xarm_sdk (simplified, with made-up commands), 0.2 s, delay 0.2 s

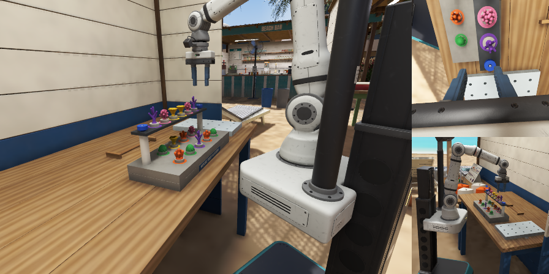R 458 127 265, 0 0 -100, 87 50 0, 43. Base. Camera -263 633 314, 77 -56 -31, -59 -80 -2
arm.set_servo_cartesian([458.1, 126.5, 265.1, 179.8, -0.2, 120.0])
arm.set_gripper_position(332)
base.move(0.0, 0.0, 0.0)

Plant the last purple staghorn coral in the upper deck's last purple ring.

arm.set_servo_cartesian([446.4, 65.7, 266.5, 180.0, -0.1, 120.0])
base.move(-0.3, 0.0, 0.0)
